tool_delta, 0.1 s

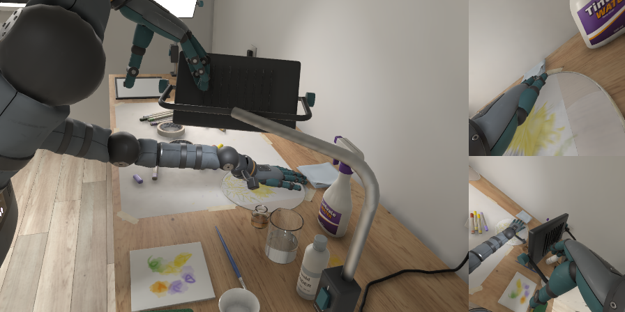R -100 184 578, 0 100 0, 95 0 30, 96, tips 15 -12 123, 21 106 124, 4 106 125, -13 107 122, -28 104 102. L 167 596 836, 28 95 12, -87 30 -39, 31, tips 57 -104 74, 27 -144 96, 4 -155 100, -18 -145 97, -40 -123 85. Camera 1292, 4 48 88, 100 -8 0

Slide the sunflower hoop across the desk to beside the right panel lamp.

R500500500500500500500 L499519500499500499499t499499500i500500500m500502502r500501501l500500500
